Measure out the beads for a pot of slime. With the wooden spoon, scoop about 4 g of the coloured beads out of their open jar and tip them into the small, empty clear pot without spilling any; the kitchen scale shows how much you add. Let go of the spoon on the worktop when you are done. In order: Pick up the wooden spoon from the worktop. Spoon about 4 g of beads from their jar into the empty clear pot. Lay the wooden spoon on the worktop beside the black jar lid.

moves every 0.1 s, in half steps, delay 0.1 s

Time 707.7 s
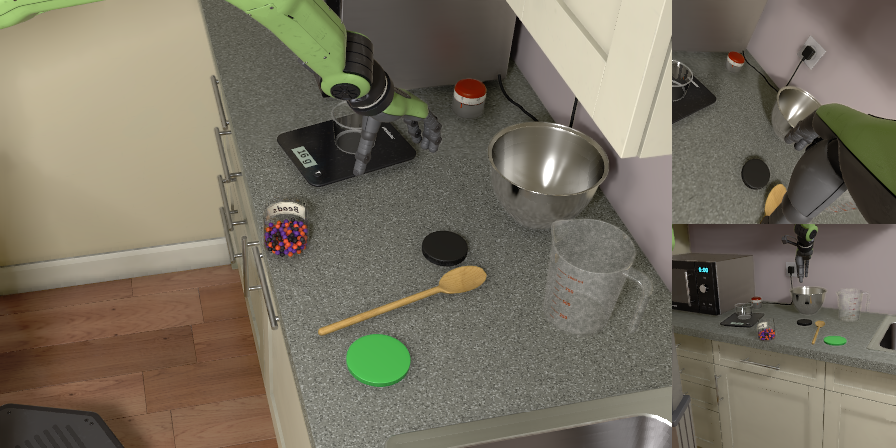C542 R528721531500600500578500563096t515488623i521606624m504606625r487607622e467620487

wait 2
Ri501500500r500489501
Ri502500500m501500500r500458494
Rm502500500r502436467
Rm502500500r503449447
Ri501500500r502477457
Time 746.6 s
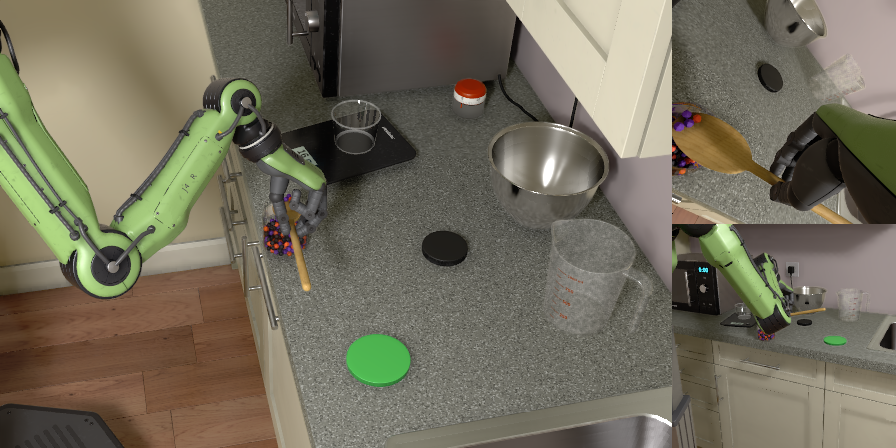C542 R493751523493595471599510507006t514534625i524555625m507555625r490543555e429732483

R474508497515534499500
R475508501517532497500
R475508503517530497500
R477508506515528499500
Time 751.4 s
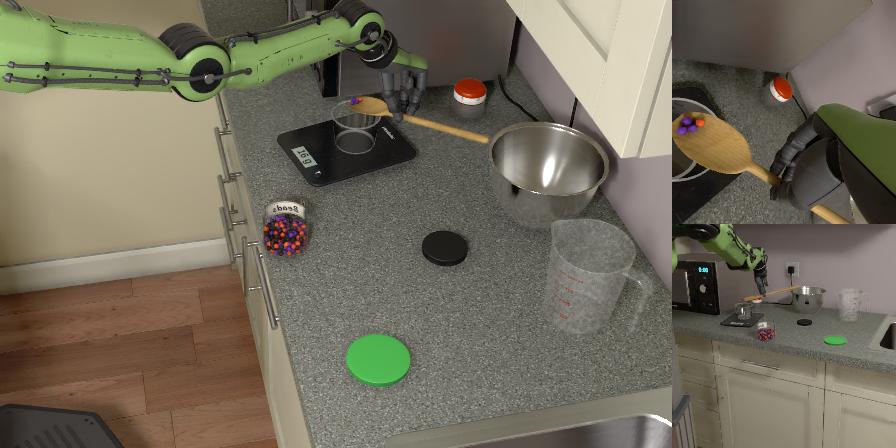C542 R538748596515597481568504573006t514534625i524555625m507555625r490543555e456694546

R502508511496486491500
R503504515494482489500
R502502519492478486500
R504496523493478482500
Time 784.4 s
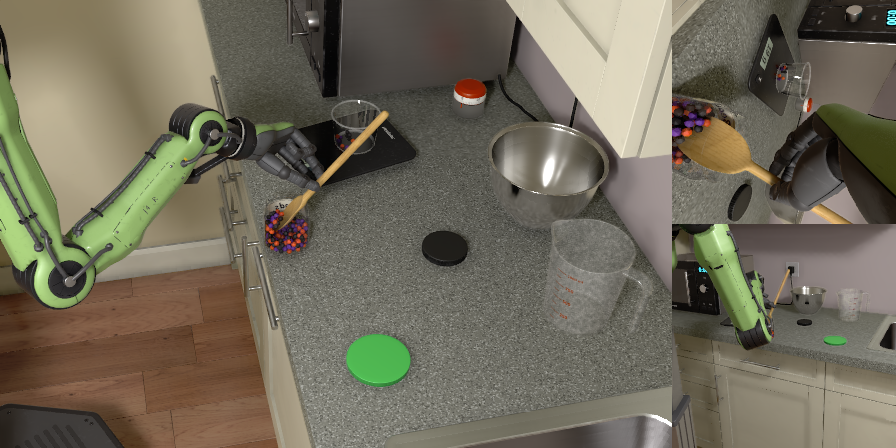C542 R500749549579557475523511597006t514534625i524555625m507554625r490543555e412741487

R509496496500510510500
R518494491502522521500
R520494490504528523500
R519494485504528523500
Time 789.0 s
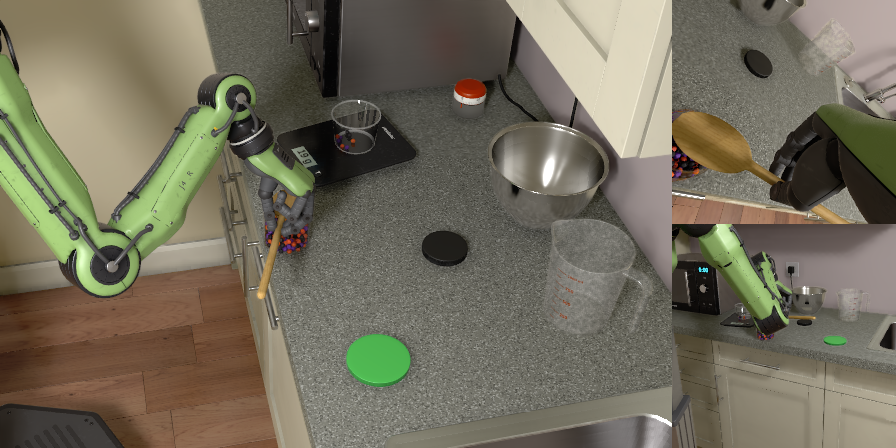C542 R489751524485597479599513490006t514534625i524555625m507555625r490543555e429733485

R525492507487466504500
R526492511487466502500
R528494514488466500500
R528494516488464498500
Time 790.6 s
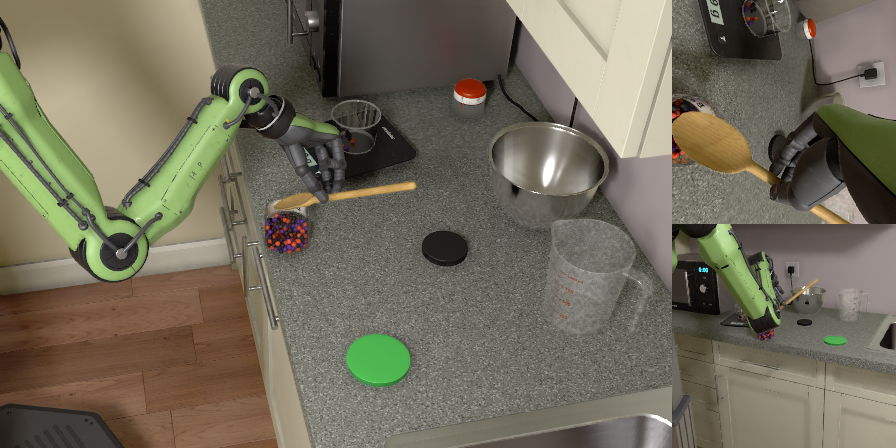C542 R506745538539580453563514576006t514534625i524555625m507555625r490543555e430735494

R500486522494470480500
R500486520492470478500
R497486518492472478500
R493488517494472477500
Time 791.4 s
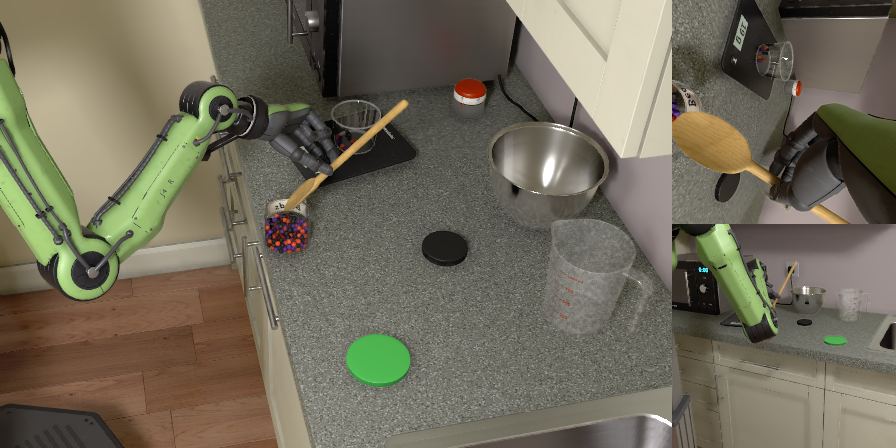C542 R505739547578556472529508595006t514534625i524555625m507555625r490543555e419738488

R469498512497474475500
R469502510499474473500
R470506508499474473500
R473508505499476473500
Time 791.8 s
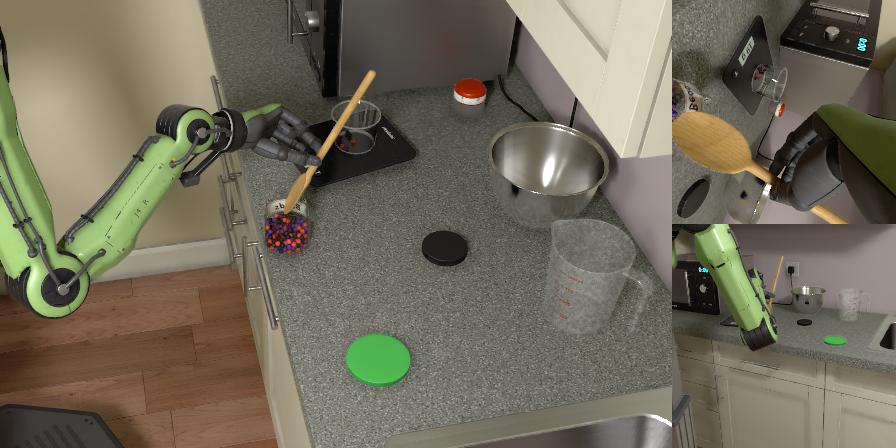C542 R499738550592538488511507599006t514534625i524555625m507555625r490543555e410739480

R475510501499478473500
R480514500503480476500
R485518501506484481500
R492524500504490489500
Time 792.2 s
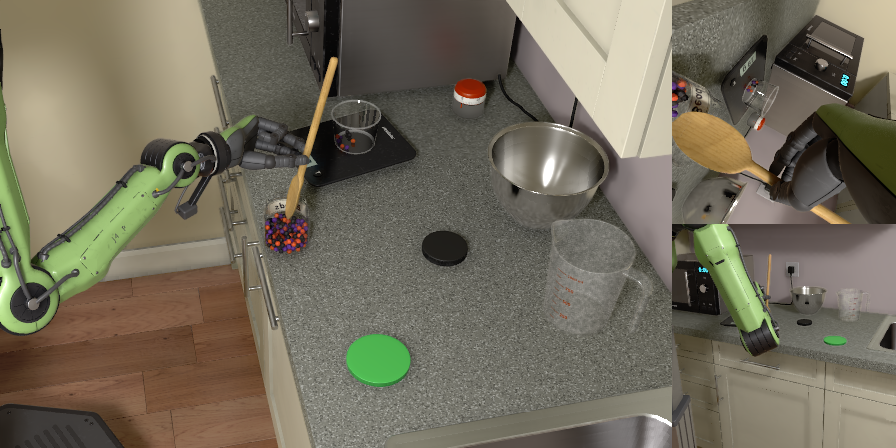C542 R494739552598519504495506600006t514534625i524555625m507555625r490543555e403738471

R496530497503496494500
R501534496
R501532496502500502500
R500520498
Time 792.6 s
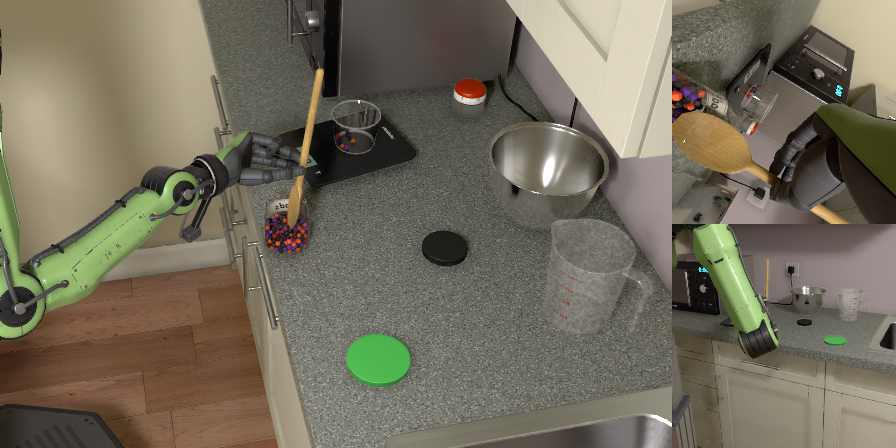C542 R493745551599513509491504599006t514534625i524555625m507555625r490543555e399738470

hold
hold
hold
hold
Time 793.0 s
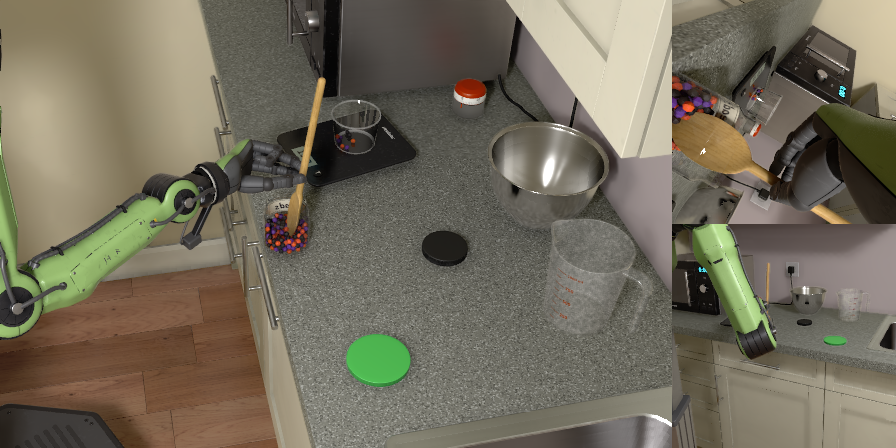C542 R493748551599514508491503600006t514534625i524555625m507555625r490543555e398738470

R500510500499504506500
R500518500497508514500
R502516500496512522500
R506510501495516526500
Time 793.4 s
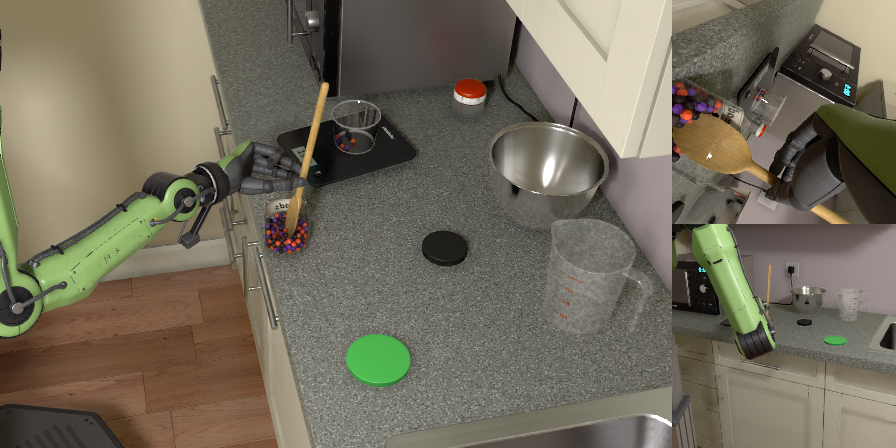C542 R493750551598519506494504600006t514534625i524555625m507554625r490543555e398739472

R512502502495518527500
R516494501494520529500
R520488500496522530500
R520484500497524528500
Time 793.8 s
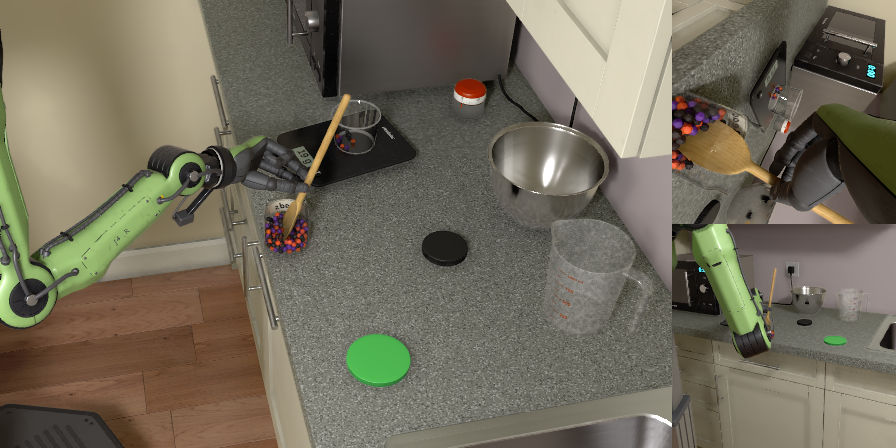C542 R496752551592539491506508599006t514534625i524555625m507554625r490543555e402741479

R521484498499524528500
R522484494501526527500
R522486492501526525500
R522490490501528525500
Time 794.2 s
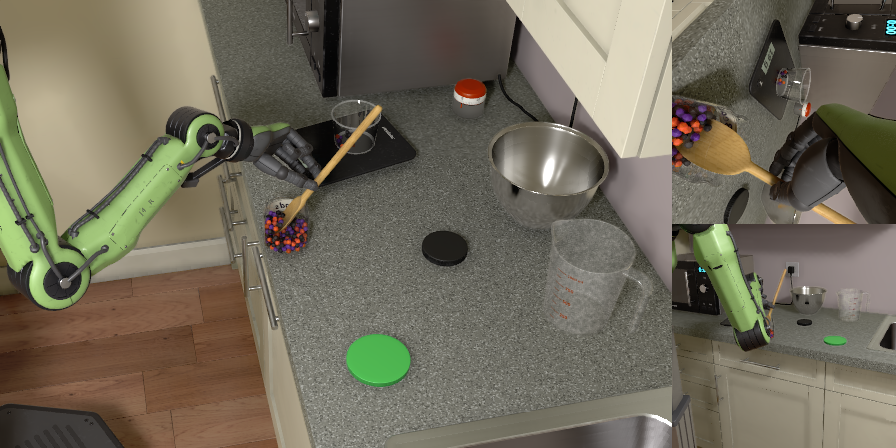C542 R500749549579557475522512597006t514534625i524555625m507554625r490543555e412741488

R521492486504528523500
R520494483504530521500
R516496481506530522500
R516496481506530520500
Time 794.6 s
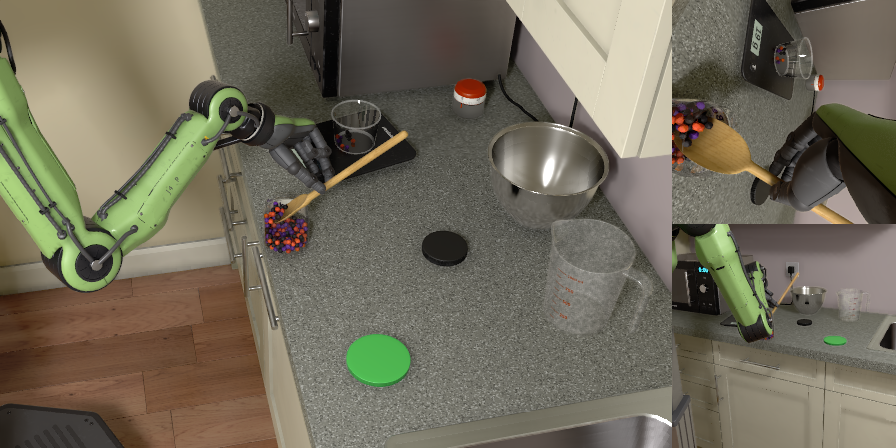C542 R504748546560570462540515590006t514534625i524555625m507554625r490543555e422739494

R514498478507532518500
R511498476507532516500
R509496473508532514500
R505498473508534512500t502514495
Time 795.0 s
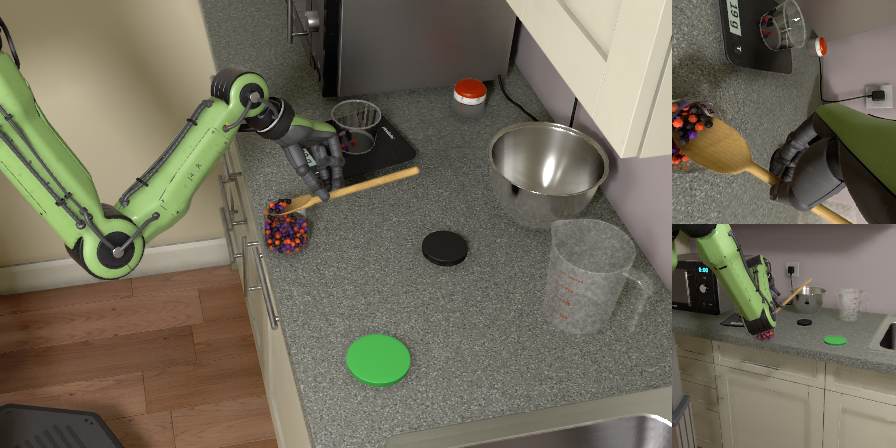C542 R506748541540579454559517579006t514534625i524555625m507554625r490543555e429735497

R499498471508534512500
R496500471506534509500
R494500470509534508500
R491500472509534506500
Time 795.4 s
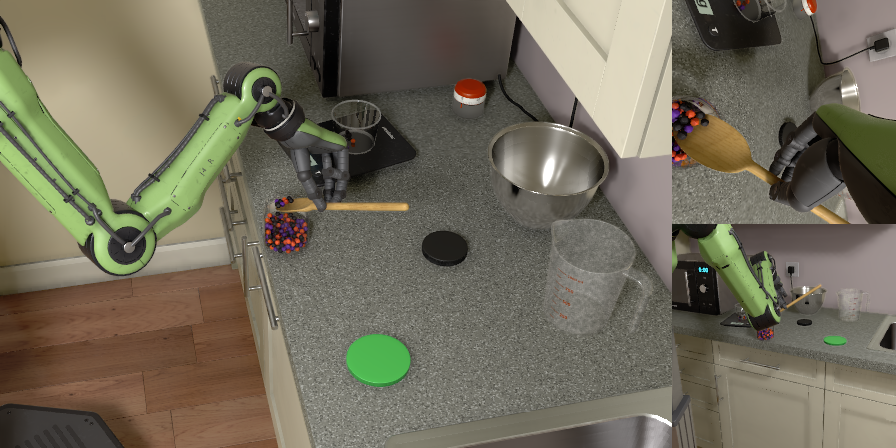C542 R505748535520585451576519563006t514534625i524555625m507554625r490543555e433733496

R487500475509534506500
R484502477509534506500
R482504478509536506500
R479504480509536504500
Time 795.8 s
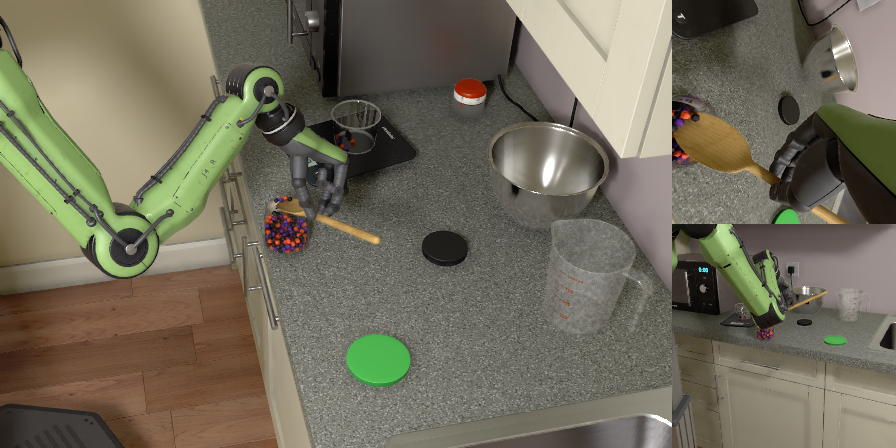C542 R502749529503589454589519542005t514534624i524555625m507554625r490543555e434732493

R477504483510534502500
R476504485510534500500
R474504487510534500500
R471506490513534498500t501513496
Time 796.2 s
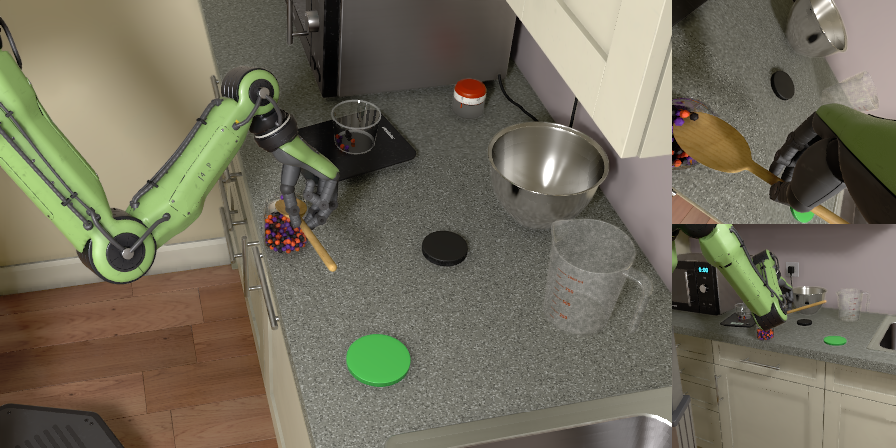C542 R496750526490592462597518518005t514534624i524555625m507554625r490543555e433732490

R469506492513534496500
R469506492513532494500
R472504497516532493500
R475506501518532491500
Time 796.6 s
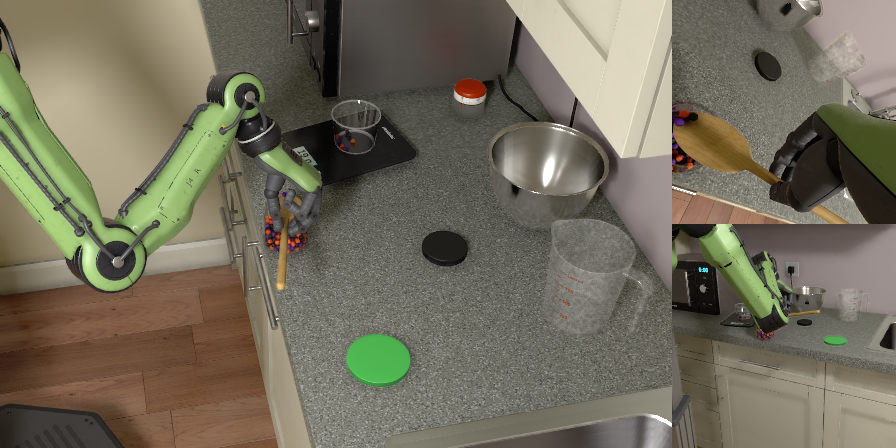C542 R490752524484596475599515495006t514534625i524555625m507554625r490543555e430733486

R477508506518530491500
R477508506518528493500
R478508506517526495500
R481508504515522497500
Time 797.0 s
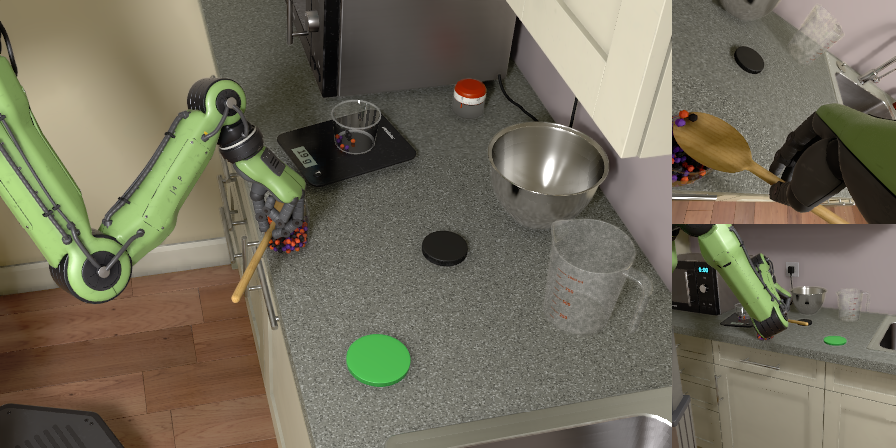C542 R485753525487599492596511474006t514534625i524555625m507554625r490543555e426734483

R485506503511516498500
R491504502506510499500
R496502501
hold
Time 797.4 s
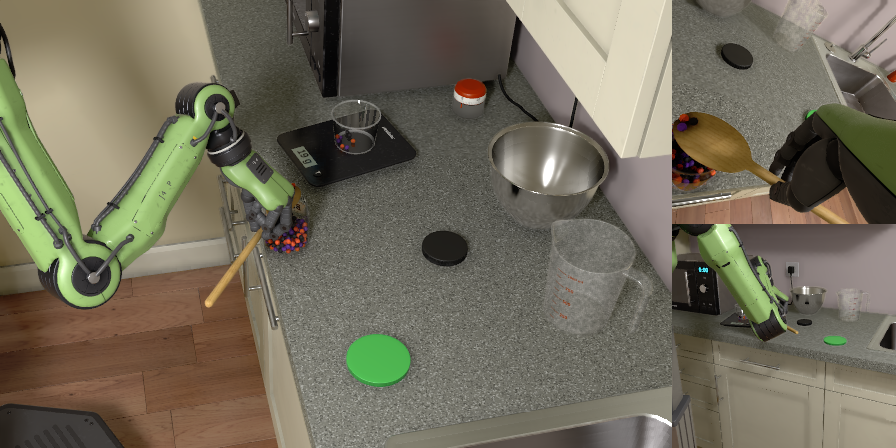C542 R481755526489599502592511462006t514534625i524555625m507554625r490543555e423735481

hold
hold
hold
hold
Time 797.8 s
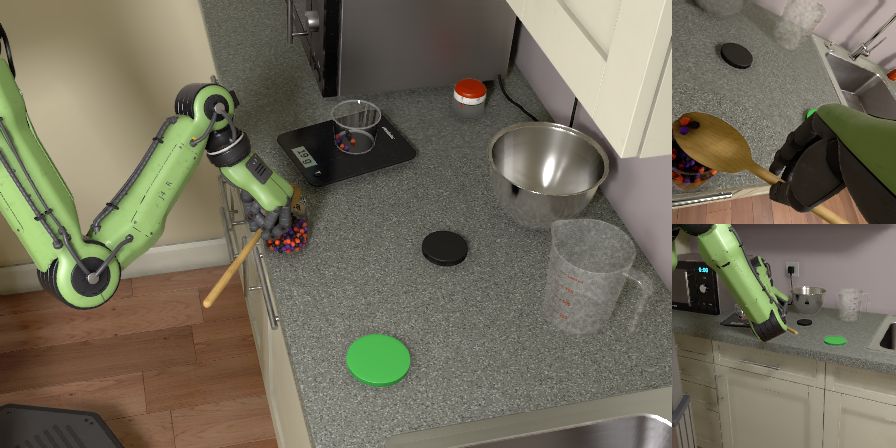C542 R481755526488599502592511462006t514534625i524555625m507554625r490543555e422735481

hold
R500490502501498496500
R503484505501494494500
R513484517500490498500
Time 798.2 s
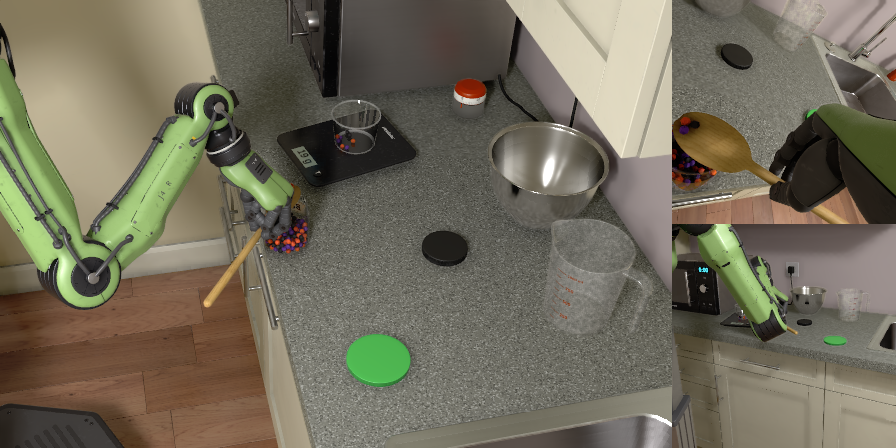C542 R481754527489599503592511463006t514534625i524555625m507554625r490543555e422735481

R525488531499488504500
R536490548498486508500
R546490558498482510500
R555490564498476512500
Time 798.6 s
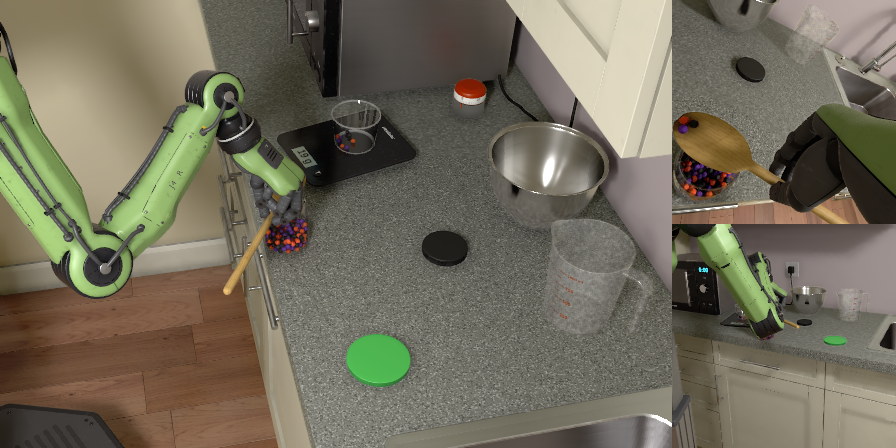C542 R486751533487599501595513471006t514534625i524555625m507554625r490543555e427735489

R561492563496472509500
R564494561497468507500
R564496561497466504500
R562496561498466502500
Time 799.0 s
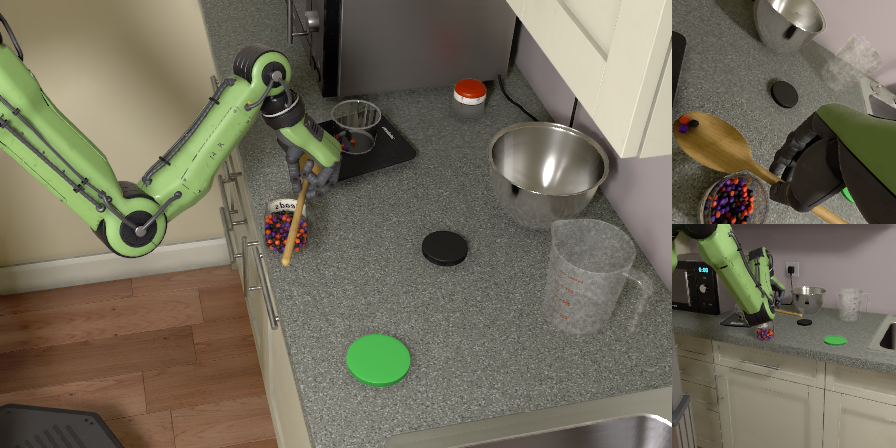C542 R499750546479598495598520491006t514534625i524555625m507554625r490543555e437731506

R562496561498466502500t500513496i499495498
R562498561498466500500
R560500560498466500500
R557498564498466500500
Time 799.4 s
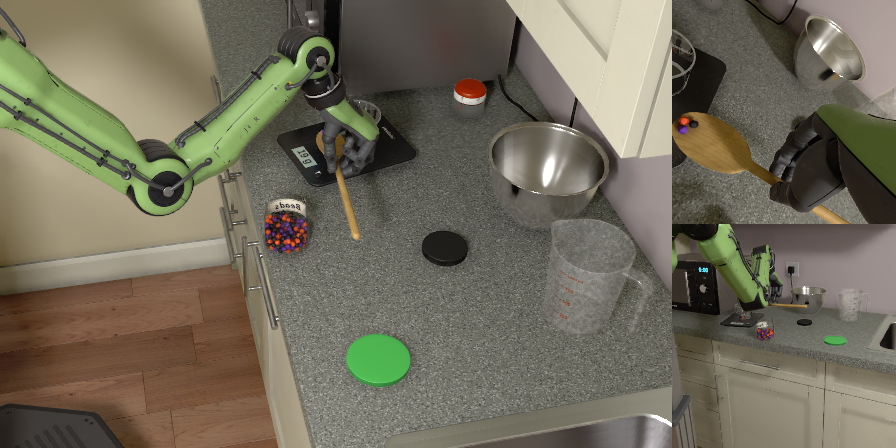C542 R513749559480597488596522516005t514534625i524554625m507554625r490543555e445723520

R556498568498466498500
R552500569498466498500
R546500566499468496500
R540500565502470490500
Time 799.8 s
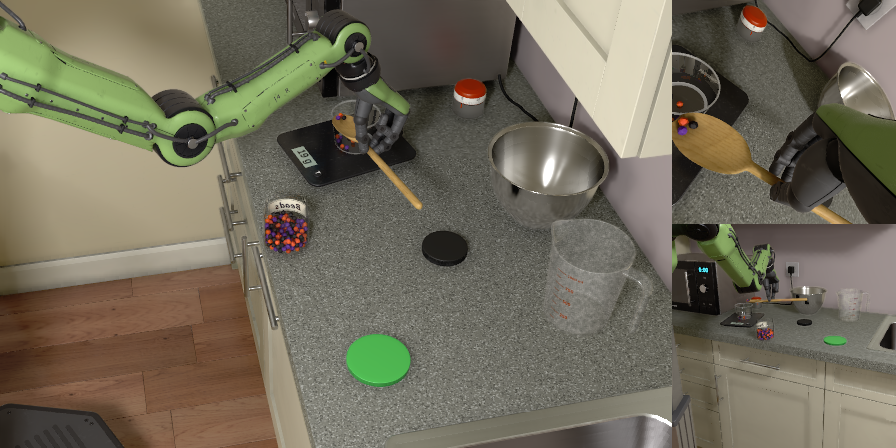C542 R525749574484597481589523540005t514534625i524554625m507554625r490543555e452710533

R535500562502470488500
R526500556503474486500
R520500547503478484500
R515500538503482486500
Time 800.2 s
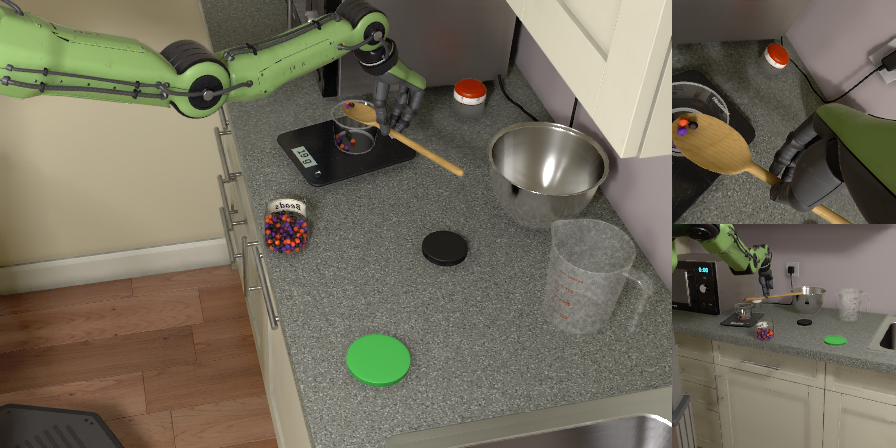C542 R533749587495598479579517559005t514534625i524554625m507554625r490543555e456697542

R511498527502488488500
R509498518502492490500
R504502513501494494500
R502500509
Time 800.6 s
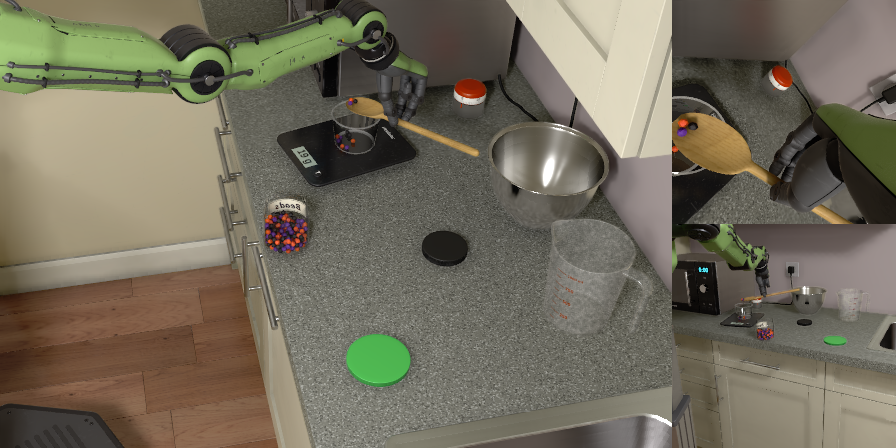C542 R536749593506598480573509567005t514534625i524554625m507554625r490543555e456694545

hold
hold
hold
R500502502498496498500
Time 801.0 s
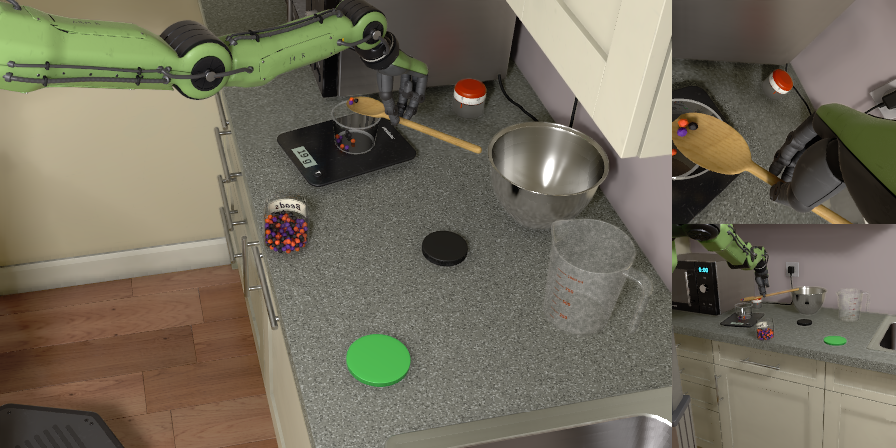C542 R537749594507598481573508568005t514534625i524554625m507554625r490543555e457693545

R501504506497492493500
R504506513498486491500
R505506517496482489500
R506502520495480485500
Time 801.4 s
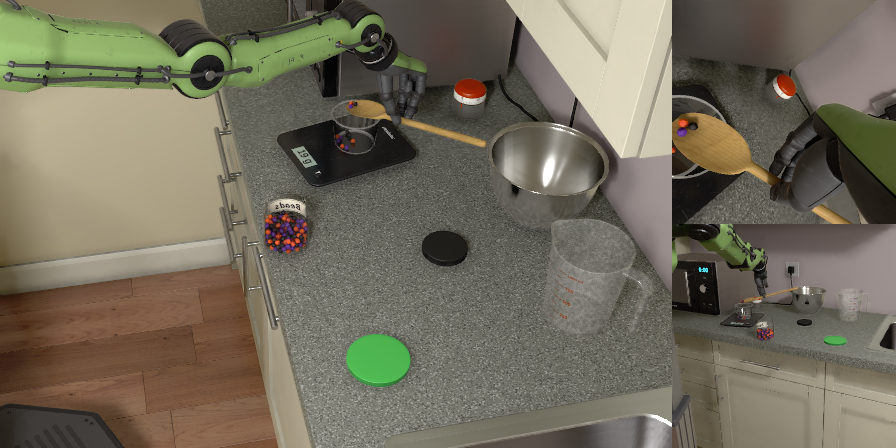C542 R538750596514597480567506574005t514534625i524554625m507554625r490543555e456693546

R506500520495478483500
R504496521493478482500
R502492521493478484500
R500492522493478484500
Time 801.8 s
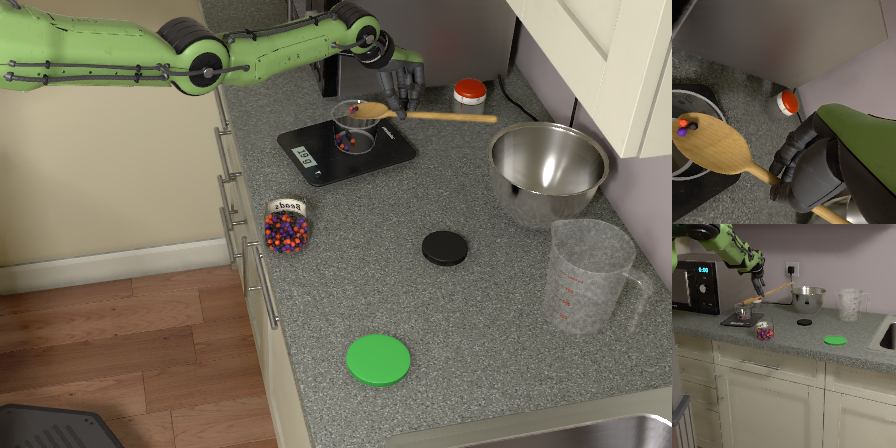C542 R540749601529593479554502584005t514534625i524554625m507554625r490543555e455693548

R498494522491478484500
R496496522491478484500
R496494520491478482500
R492496519491478482500
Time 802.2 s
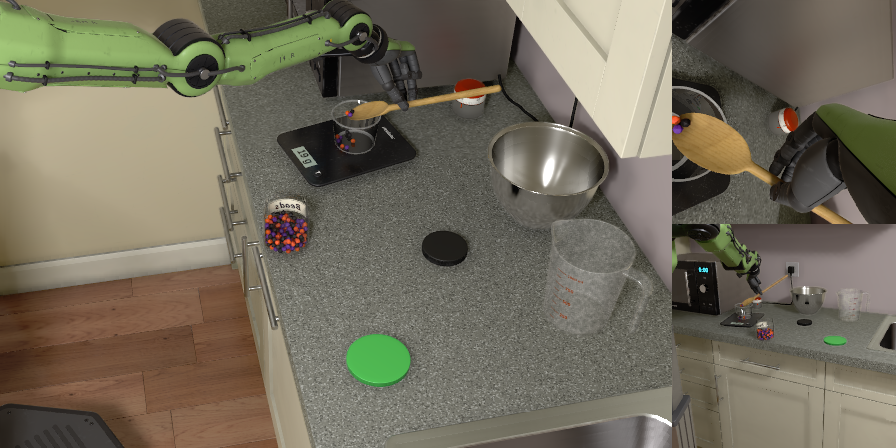C542 R540748605544588480539501592005t514534625i524554625m507554625r490543555e454694549

R490496518493478482500
R488496520493480482500
R488494518491480482500
R488494518492480480500
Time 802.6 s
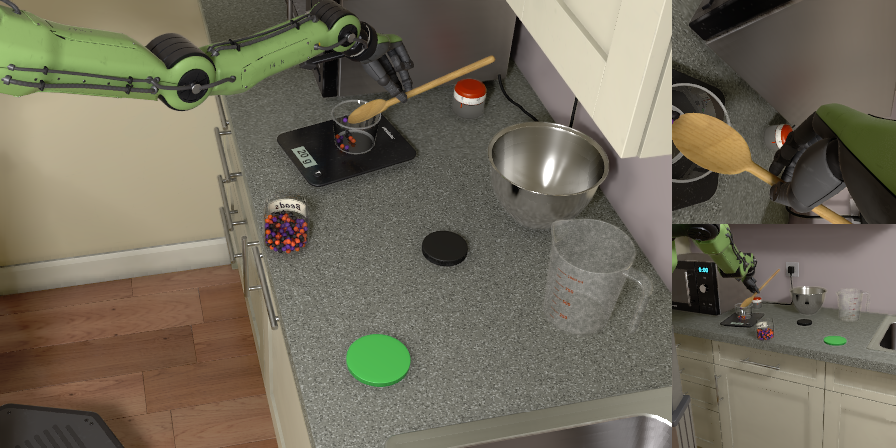C542 R538747610558579483524503597005t514534625i524554625m507554625r490543555e450700549

R486494518492480480500
R485496515491482482500
R488496512492484486500
R490496508494490489500
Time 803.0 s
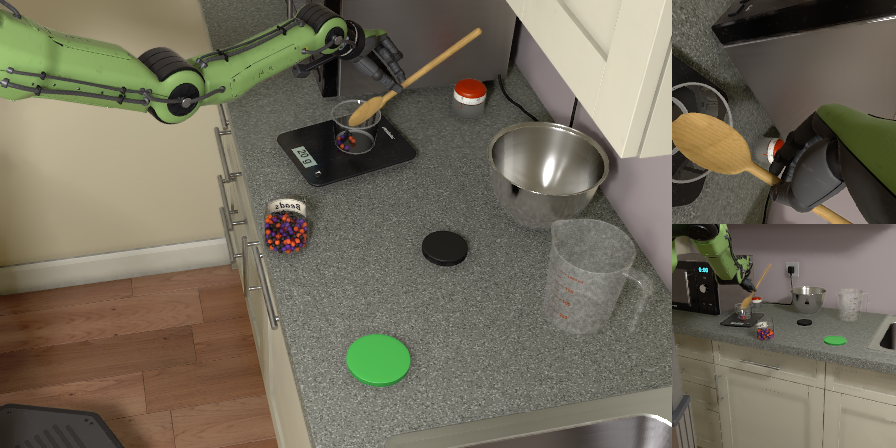C542 R536745613571569488511507599005t514534625i524554625m507554625r490543555e446706549

R493496505497494493500
R495498503499496496500
hold
hold
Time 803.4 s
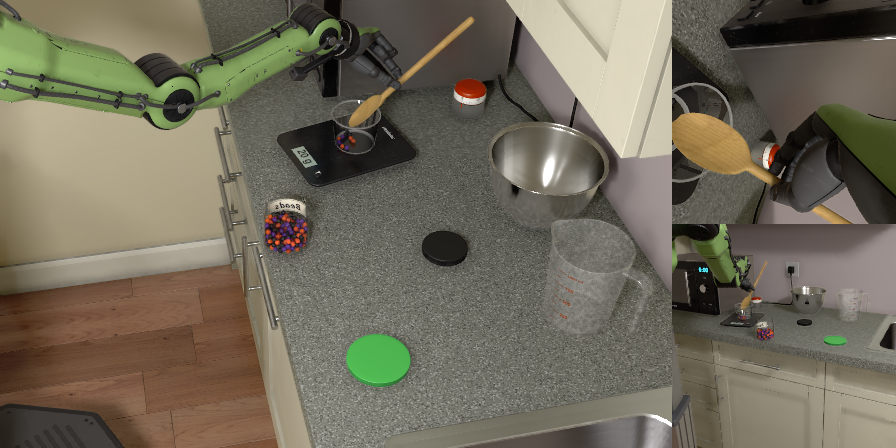C542 R535744614575565490506509599005t514534625i524554625m507554625r490543555e444709549

hold
R504484499501504504500
R511470498500506508500
R518456493502512513500
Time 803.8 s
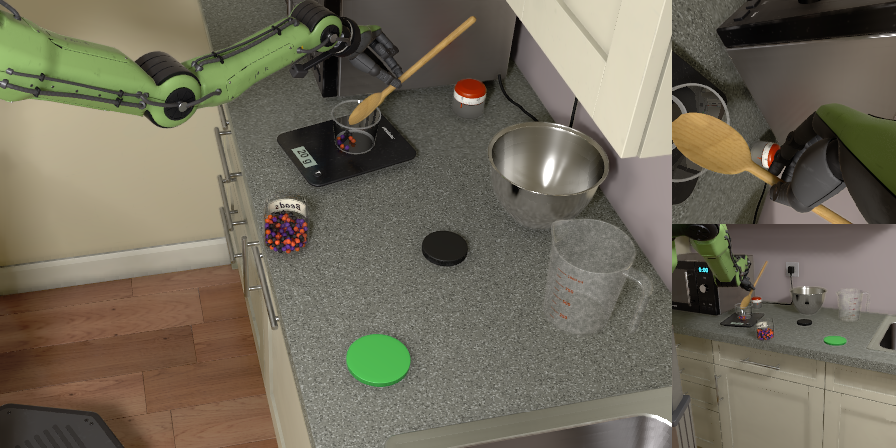C542 R535742614573567489508508599005t514534625i524554625m507554625r490543555e444708549

R523450486505516517500
R526452472509522518500
R522464459513528517500
R519476453517530516500
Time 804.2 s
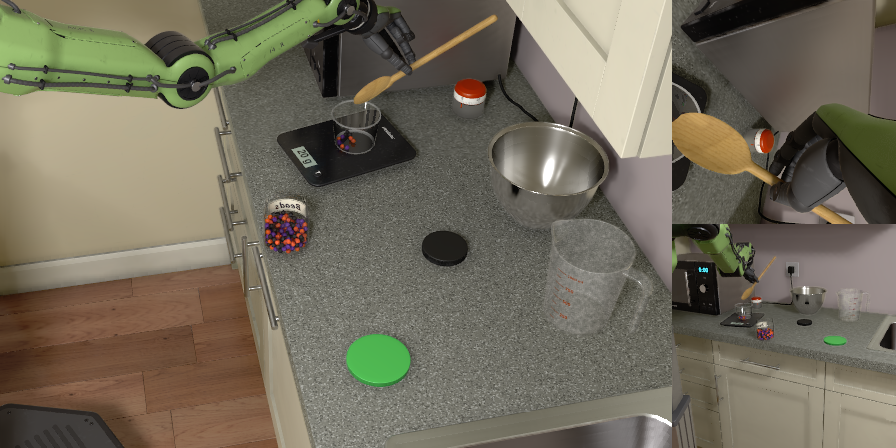C542 R540733610563576483521505598005t514534625i524554625m507554625r490543555e450700550

R518486449516530513500
R517498446514530513500
R515508444514530513500
R513516441513530515500
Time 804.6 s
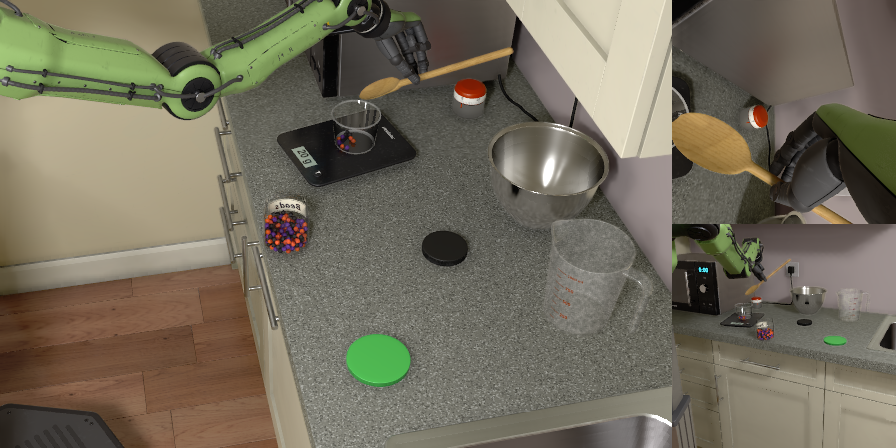C542 R543731598549584480542497590005t514534625i524554625m507554625r490543555e453701545

R512520439513532515500
R509522441514532513500
R505528442512532512500
R503532442512532512500
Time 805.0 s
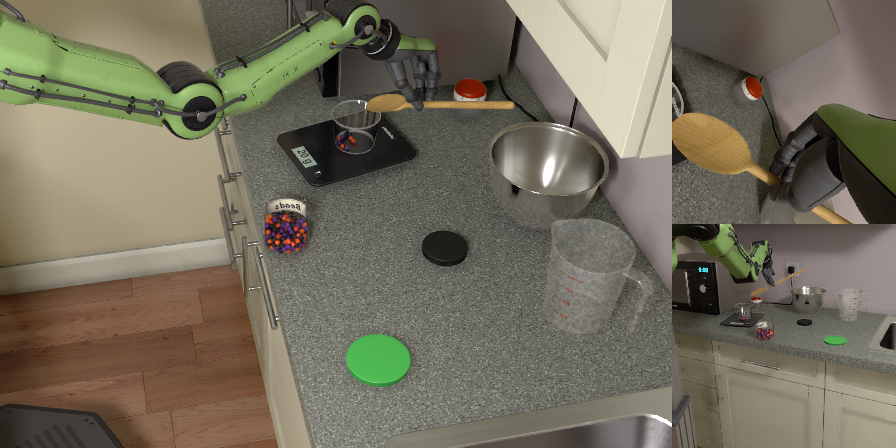C542 R545736586535591479563494577005t514534625i524554625m507554625r490543555e454705538

R501534443512532512500
R500538445512532512500
R498542449512532512500
R493544452512532511500
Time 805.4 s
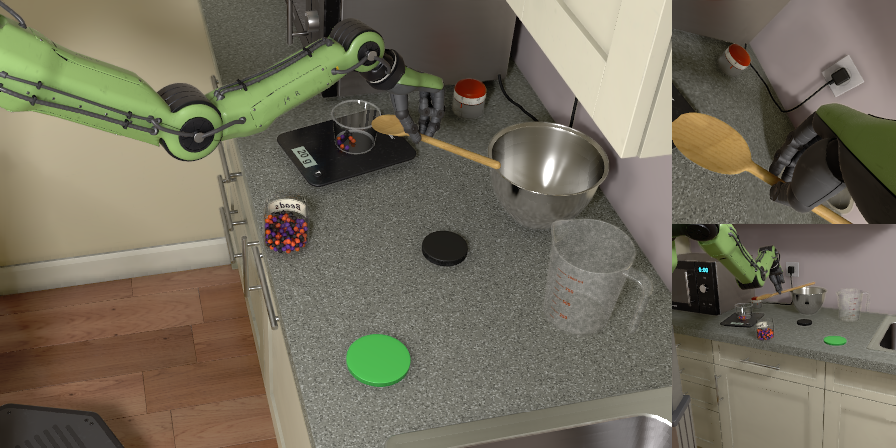C542 R544745573520596481581494559005t514534625i524554625m507554625r490543555e454709531

R491548453512532511500
R488554455512532512500
R485556460512532512500
R482562466512532512500
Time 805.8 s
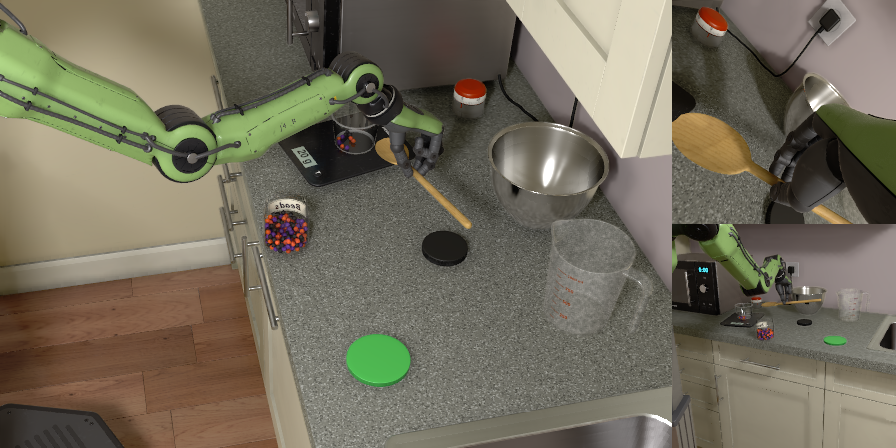C542 R542756564508599488593498537005t514534625i524554625m507554625r490543555e453714524

R479566471512530511500t502513497
R481566480513524509500
R484560489509518506500
R491548496505508505500
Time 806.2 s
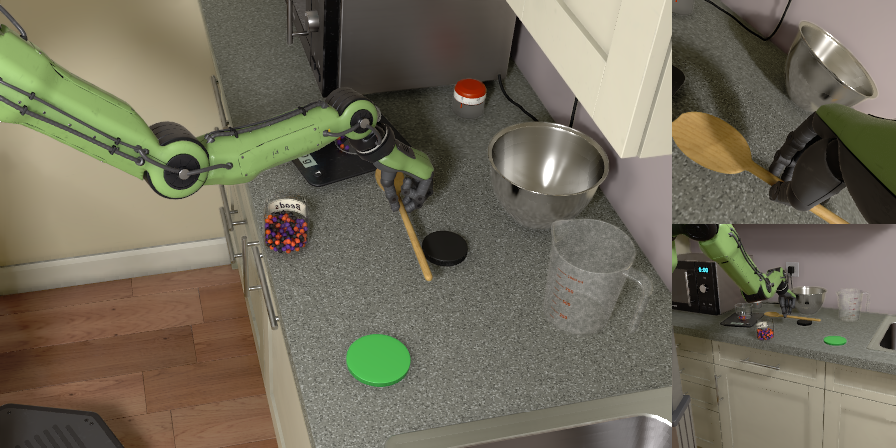C542 R537771559498600496598502517006t514534625i524554625m507554625r490543555e450718520

R496534499
R500522500
R500514500
hold
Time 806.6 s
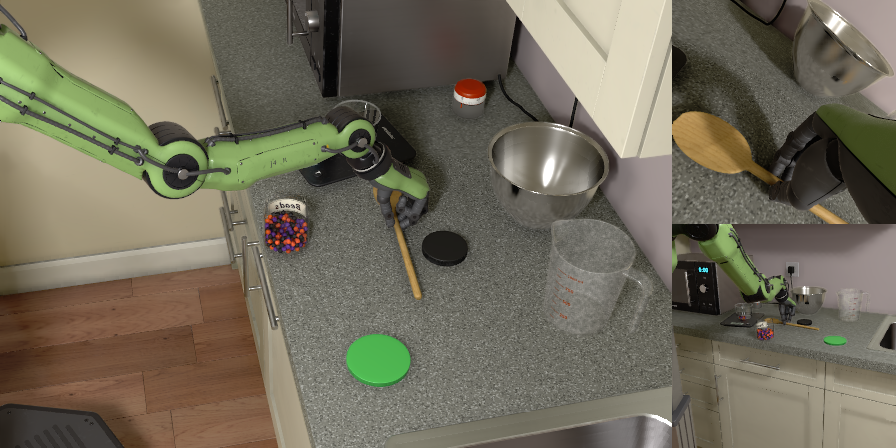C542 R536778558496600498599504515005t514534625i524554625m507554625r490543555e449719521

hold
R500502500t501511497i499497499m499494497
Rt500504499i500499500m500498499
Rt500499500i500501500m500501500
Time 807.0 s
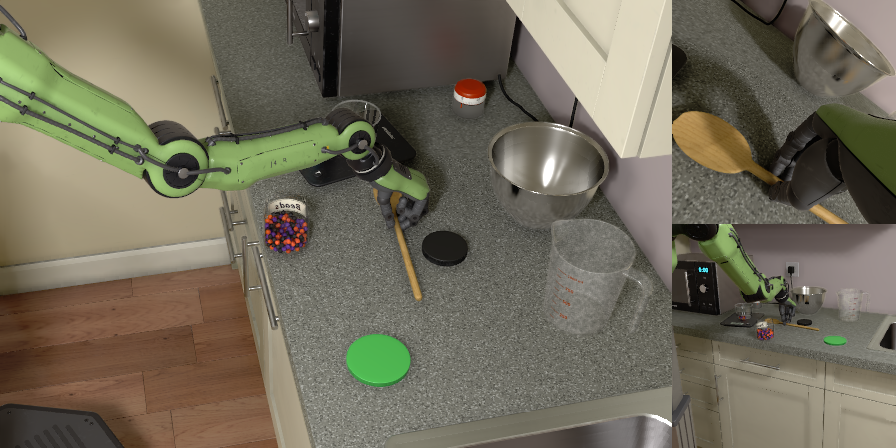C542 R537778559496600498599504516006t514534625i524554625m507554625r490543555e449718521

Rt500498500i500502500m500502500
Rt500497500i500503500m500503500
Rt500496500i500504500m500504500
Rt501490499i500512500m500513500r500498505
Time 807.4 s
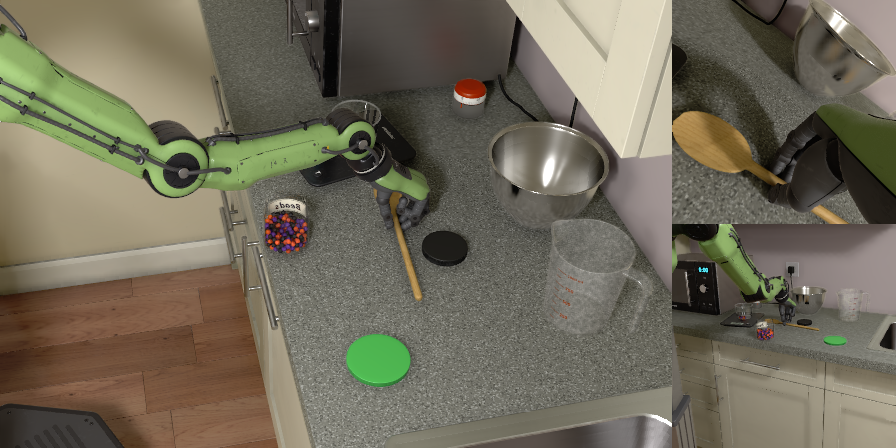C542 R537778558496600498599504516011t514531625i524557625m507557625r490543555e450718521

Rt501492499i500512500m500513500r500499505
Rr500499505
Rt500499500m499504500r500499506
hold
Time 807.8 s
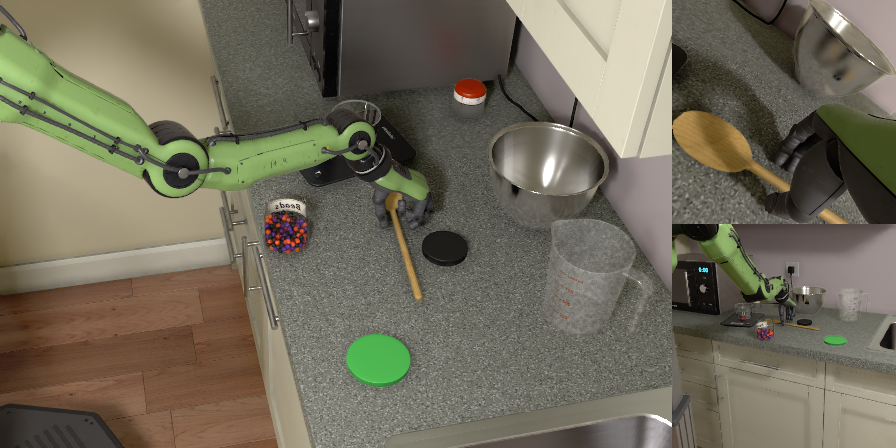C542 R536778558496600498599504516032t515523624i524569625m507570625r490541561e449718521

Ri499501500r500499504
R500496500
R500486500
R500474500
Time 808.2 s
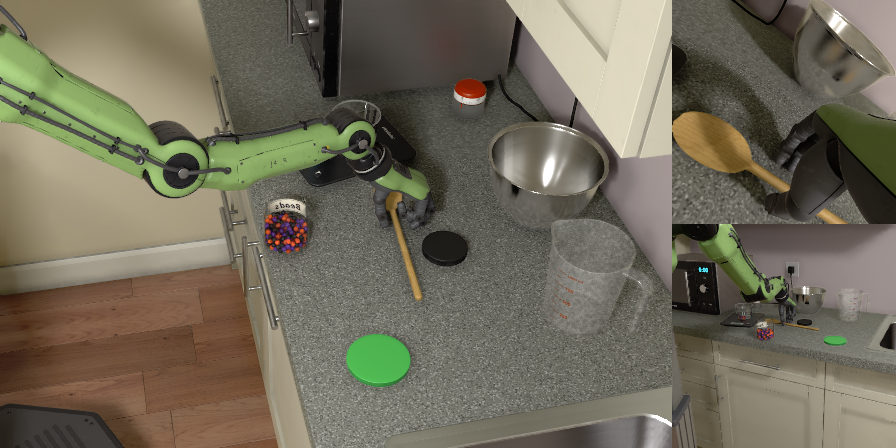C542 R536778558496600498599504516033t515523625i523570625m506571626r490540566e449718521

R500460502498500498500
R500448502
R500442502498502500500
R500442502
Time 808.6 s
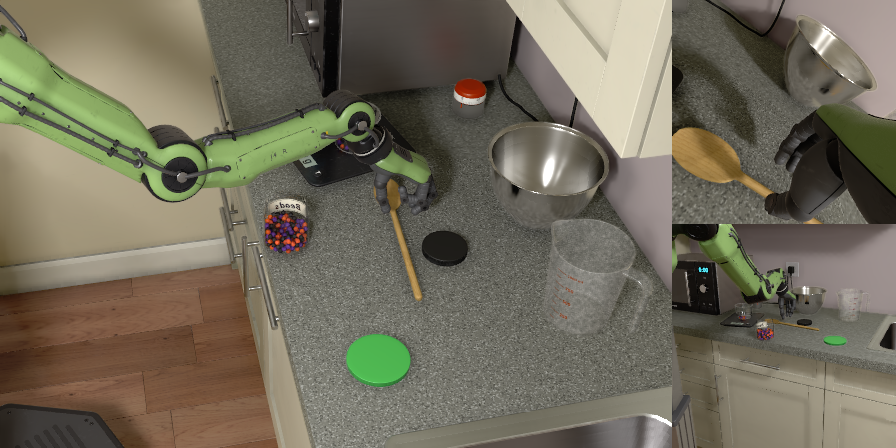C542 R537768559498600497599503515033t515523625i523570625m506571626r490540566e449719520

R502454502
R502472500
R500486500
hold
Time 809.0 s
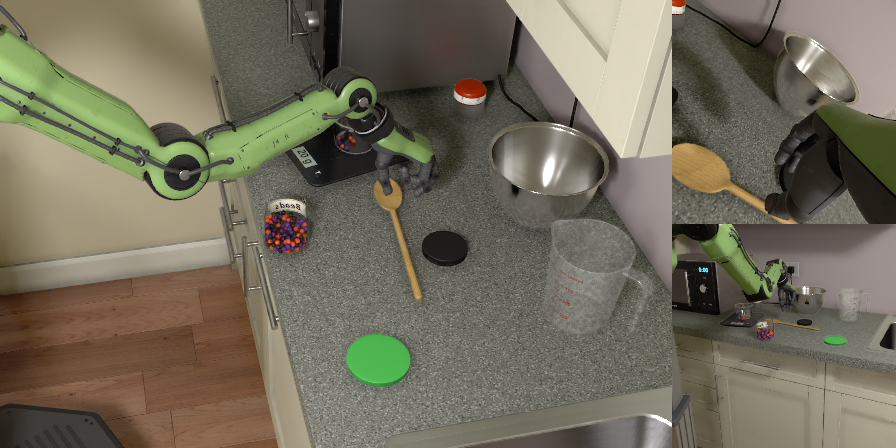C542 R537760559498600496599503514033t515523625i523570625m506571626r490540566e450718519

hold
hold
hold
R500500500
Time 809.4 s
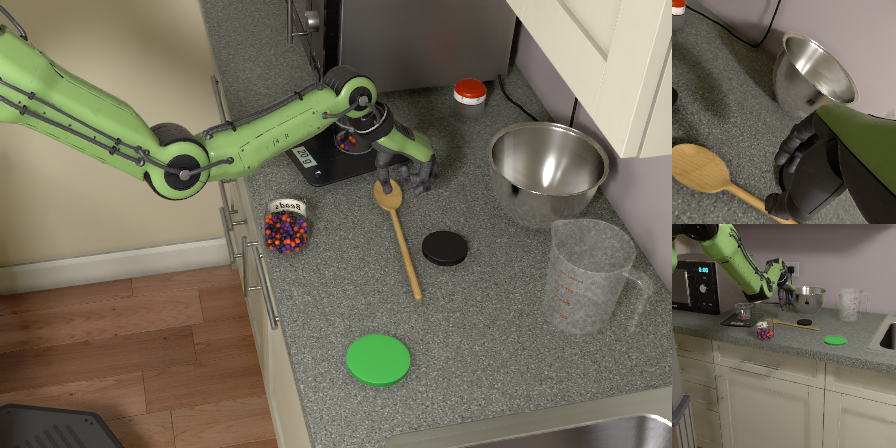C542 R537759559497600496599503514033t515523625i523570625m506571626r490540566e450718519

hold
hold
hold
hold
